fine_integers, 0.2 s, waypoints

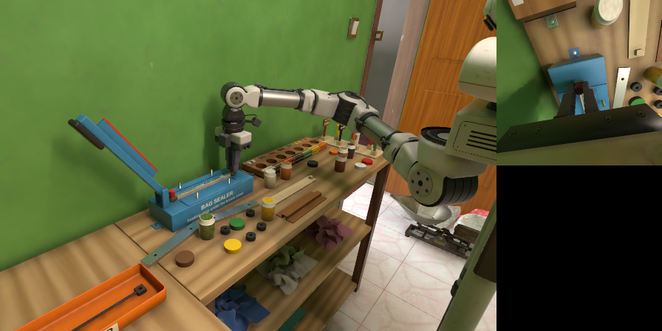R 769 130 86, 1 -1 -100, -100 -1 -1, 15. Base. Camera 149 743 495, 61 -67 -42, -73 -68 4
76918,13030,8555,22294,-22110,183,1492,0,0,0

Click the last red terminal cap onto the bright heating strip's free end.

76919,13029,7857,22292,-22100,163,788,0,-4,0
